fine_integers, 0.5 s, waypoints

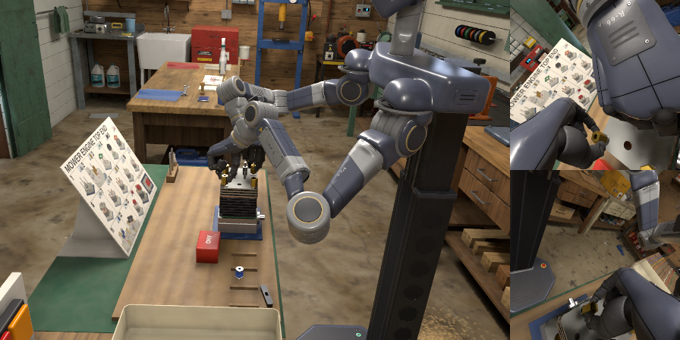R 402 -44 198, 0 0 -100, -57 82 0, 5, tips 14 33 124, 16 61 125, 6 44 72, -10 40 64, -21 39 58. L 484 40 198, 0 0 -100, -83 56 0, 4, tips 16 -34 124, 16 -62 125, 7 -44 72, -10 -40 64, -21 -39 58. Base. Camera 456 1158 722, -4 -91 -41, -100 2 6
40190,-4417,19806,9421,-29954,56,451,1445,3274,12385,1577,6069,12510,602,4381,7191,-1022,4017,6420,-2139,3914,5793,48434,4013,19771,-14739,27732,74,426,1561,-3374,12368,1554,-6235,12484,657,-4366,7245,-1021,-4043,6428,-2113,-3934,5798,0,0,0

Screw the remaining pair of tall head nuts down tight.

40168,-4469,19743,-6952,-30626,-31,0,1745,5074,11785,1864,4241,11828,609,4400,6620,-1010,4106,5842,-2093,3995,5335,48506,3993,19808,1387,31394,89,0,1661,-5074,11768,1862,-4318,11793,664,-4358,6654,-1004,-4005,5855,-2076,-3936,5336,-2,5,0
